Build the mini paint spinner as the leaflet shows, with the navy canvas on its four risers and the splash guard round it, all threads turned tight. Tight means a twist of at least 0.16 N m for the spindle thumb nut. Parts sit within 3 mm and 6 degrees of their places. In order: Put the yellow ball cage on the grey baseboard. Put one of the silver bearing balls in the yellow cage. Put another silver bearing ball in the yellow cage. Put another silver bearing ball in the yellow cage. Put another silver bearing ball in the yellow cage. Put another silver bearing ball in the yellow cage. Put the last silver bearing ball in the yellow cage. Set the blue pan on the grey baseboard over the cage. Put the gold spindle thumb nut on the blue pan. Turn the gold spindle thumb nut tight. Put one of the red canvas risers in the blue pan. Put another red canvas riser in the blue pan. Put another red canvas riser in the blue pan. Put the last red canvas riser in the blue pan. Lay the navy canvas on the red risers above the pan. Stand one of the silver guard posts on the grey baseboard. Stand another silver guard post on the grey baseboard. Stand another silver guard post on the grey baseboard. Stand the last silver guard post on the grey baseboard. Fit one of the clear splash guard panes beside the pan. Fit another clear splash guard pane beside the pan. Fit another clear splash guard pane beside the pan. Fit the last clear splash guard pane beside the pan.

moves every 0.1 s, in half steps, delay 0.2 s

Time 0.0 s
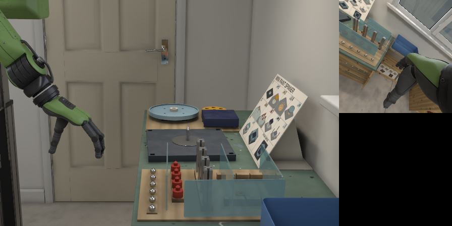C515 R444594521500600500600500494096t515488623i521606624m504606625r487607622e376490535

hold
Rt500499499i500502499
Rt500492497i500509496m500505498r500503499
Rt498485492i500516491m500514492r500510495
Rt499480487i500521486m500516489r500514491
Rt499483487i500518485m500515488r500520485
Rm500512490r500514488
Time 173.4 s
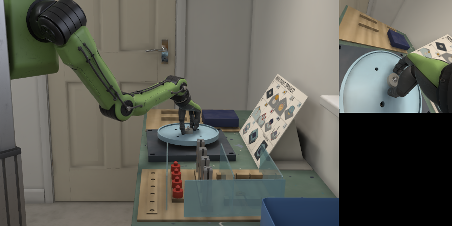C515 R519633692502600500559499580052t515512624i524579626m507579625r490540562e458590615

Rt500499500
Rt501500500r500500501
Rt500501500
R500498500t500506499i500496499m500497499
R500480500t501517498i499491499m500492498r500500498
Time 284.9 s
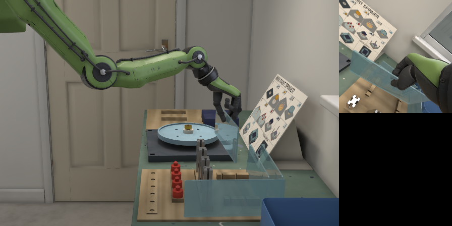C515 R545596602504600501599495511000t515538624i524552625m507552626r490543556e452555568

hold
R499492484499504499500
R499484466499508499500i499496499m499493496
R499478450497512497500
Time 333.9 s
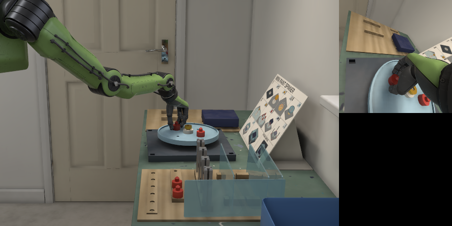C515 R507632702500600499564501577036t514521625i524572625m506573625r490540565e447573626

R500462500
R500442500
R500432500
R500440500
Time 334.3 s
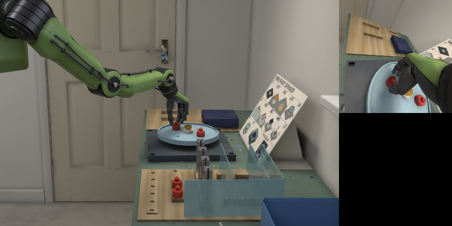C515 R507627702500600499564501577036t514521625i524572625m506573625r490540566e447574626

R499456501
R499478501
hold
hold
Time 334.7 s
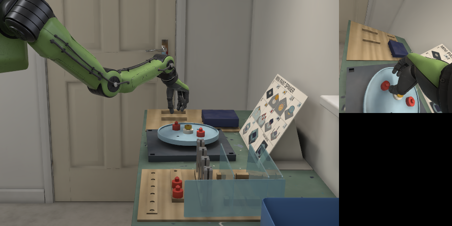C515 R507615702500600500564501577037t514521625i524572625m506572625r490540566e447574626

B500500499
B500500489
B500500472
R502498496 B500500455
R503498495 B500500445
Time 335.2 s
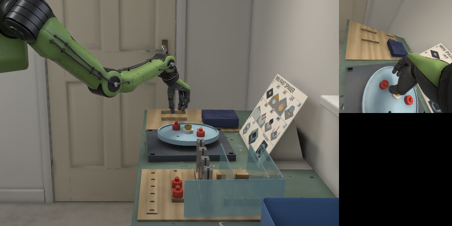C515 R509615699500600499565501576037t514521625i524572625m506572625r490540566e448573625

B500500444
B500500453
B500500469
R498500504
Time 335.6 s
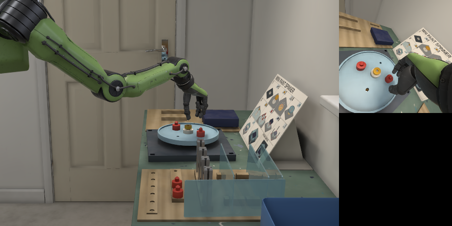C515 R525615674500600499577501564037t514521625i524572625m506572625r490540566e452574612

R498500504
hold
R500500500
hold
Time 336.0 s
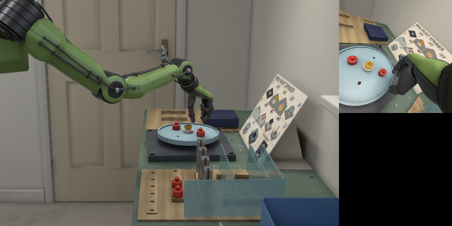C515 R527615669499600500579501562037t514521625i524572625m506572625r490540566e453573607

hold
R497496484500504500500
R492490464500506500500
R484488437500512500500
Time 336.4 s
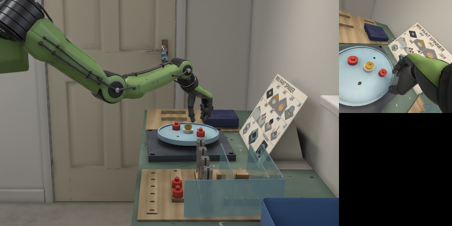C515 R527615668499600500579501562037t514521625i524572625m506572625r490540566e453573607

R479486417500518500500
R476486404500522500500
R475484399500524500500
R475486397499526501500
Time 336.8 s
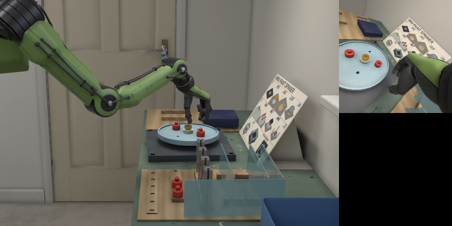C515 R524612654500600500585500553037t514521625i524572625m506572625r490540566e449582599

R476488395499528501500
R476490395499532501500
R476492395499534501500
R475500394499536501500
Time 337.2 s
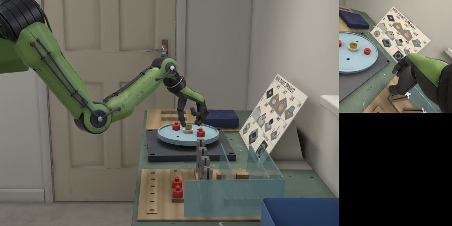C515 R519609634500600500593500538037t514521625i524572625m506572625r490540566e444591583

R475510397499536501500
R478520400499536501500
R479528404500536500500
R481538418500530500500
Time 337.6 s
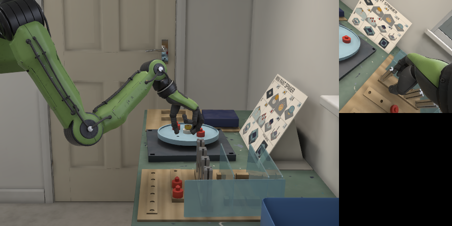C515 R512610610500600500600500509037t514521625i524572625m506572625r490540566e441595564

R484550434499522501500
R489564448499512501500
R491572457
R492562467
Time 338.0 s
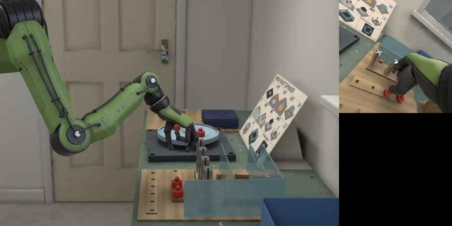C515 R509617594500600500600500490037t514521625i524572625m506572625r490540566e435595547

R494544478
R496522490
hold
hold
